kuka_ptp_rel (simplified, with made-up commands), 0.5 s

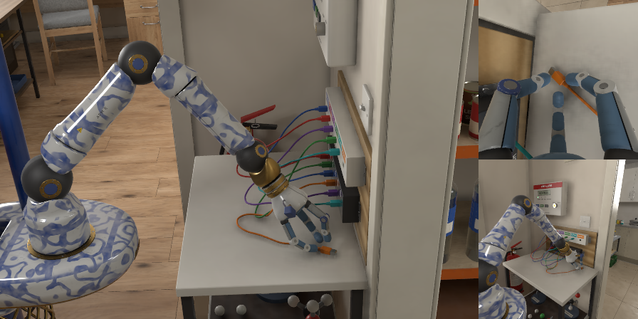R joints -24 41 -25 103 134 -7 79, 671 -26 892, 58 -27 -77, -70 32 -64, 27, tips 0 -22 147, 18 11 146, -18 11 146. Torso joints 514. Base. Camera 553 -1216 1763, -4 88 -48, 100 1 -6

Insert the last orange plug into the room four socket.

PTP_REL {A1 0.43, A2 3.15, A3 -0.62, A4 -2.25, A5 0.07, A6 1.44, A7 0.91}
GRIP(26.4)
